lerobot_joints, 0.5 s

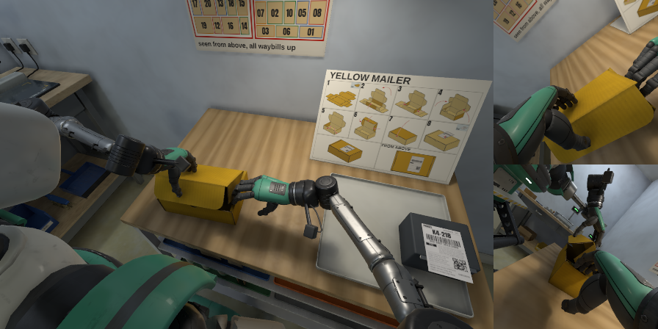R joints 67 73 -78 102 155 -62 -101, 411 -164 842, -5 58 -82, -9 81 58, 70, tips 15 4 125, 21 89 125, 4 90 125, -13 90 122, -28 91 109. L joints 101 30 -88 132 56 -102 104, 397 11 918, -1 0 -100, -99 -11 1, 72, tips 15 -1 124, 21 -89 125, 4 -89 125, -12 -90 121, -27 -91 108. Torso joints 189. Base. Camera 102 -326 1392, 61 30 -73, 35 -93 -9
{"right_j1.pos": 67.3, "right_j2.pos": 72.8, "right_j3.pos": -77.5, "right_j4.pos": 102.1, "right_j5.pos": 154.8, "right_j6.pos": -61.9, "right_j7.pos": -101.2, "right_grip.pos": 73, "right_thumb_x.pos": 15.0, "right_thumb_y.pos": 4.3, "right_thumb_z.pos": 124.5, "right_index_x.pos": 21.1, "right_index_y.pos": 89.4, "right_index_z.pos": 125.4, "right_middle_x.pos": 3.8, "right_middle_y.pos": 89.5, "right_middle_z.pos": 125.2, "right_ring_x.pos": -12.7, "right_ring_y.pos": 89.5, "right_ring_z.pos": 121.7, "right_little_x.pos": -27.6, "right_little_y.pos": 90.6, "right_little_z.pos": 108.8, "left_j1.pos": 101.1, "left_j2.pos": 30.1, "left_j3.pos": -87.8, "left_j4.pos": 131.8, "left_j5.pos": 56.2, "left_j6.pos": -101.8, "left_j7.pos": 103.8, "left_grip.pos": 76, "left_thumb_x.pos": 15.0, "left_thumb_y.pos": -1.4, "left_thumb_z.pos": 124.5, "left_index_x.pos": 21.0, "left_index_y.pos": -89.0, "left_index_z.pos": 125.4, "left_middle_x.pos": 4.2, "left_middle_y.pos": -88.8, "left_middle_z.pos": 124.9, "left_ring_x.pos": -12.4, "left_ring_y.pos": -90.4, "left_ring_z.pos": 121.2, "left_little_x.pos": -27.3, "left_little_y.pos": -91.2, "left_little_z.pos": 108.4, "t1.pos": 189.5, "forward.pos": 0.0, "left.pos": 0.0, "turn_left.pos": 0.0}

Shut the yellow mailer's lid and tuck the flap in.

{"right_j1.pos": 67.6, "right_j2.pos": 72.2, "right_j3.pos": -78.3, "right_j4.pos": 101.7, "right_j5.pos": 152.6, "right_j6.pos": -61.3, "right_j7.pos": -99.8, "right_grip.pos": 58, "right_thumb_x.pos": 15.1, "right_thumb_y.pos": 4.6, "right_thumb_z.pos": 124.5, "right_index_x.pos": 21.2, "right_index_y.pos": 89.3, "right_index_z.pos": 125.5, "right_middle_x.pos": 4.4, "right_middle_y.pos": 69.6, "right_middle_z.pos": 124.2, "right_ring_x.pos": -12.7, "right_ring_y.pos": 89.2, "right_ring_z.pos": 121.7, "right_little_x.pos": -27.9, "right_little_y.pos": 91.1, "right_little_z.pos": 108.7, "left_j1.pos": 99.5, "left_j2.pos": 30.1, "left_j3.pos": -92.3, "left_j4.pos": 130.4, "left_j5.pos": 48.7, "left_j6.pos": -99.5, "left_j7.pos": 103.7, "left_grip.pos": 63, "left_thumb_x.pos": 15.1, "left_thumb_y.pos": -5.6, "left_thumb_z.pos": 124.2, "left_index_x.pos": 21.0, "left_index_y.pos": -89.0, "left_index_z.pos": 125.4, "left_middle_x.pos": 4.1, "left_middle_y.pos": -89.0, "left_middle_z.pos": 124.9, "left_ring_x.pos": -12.4, "left_ring_y.pos": -89.4, "left_ring_z.pos": 121.2, "left_little_x.pos": -27.3, "left_little_y.pos": -91.1, "left_little_z.pos": 108.4, "t1.pos": 188.8, "forward.pos": 0.1, "left.pos": 0.0, "turn_left.pos": 0.0}
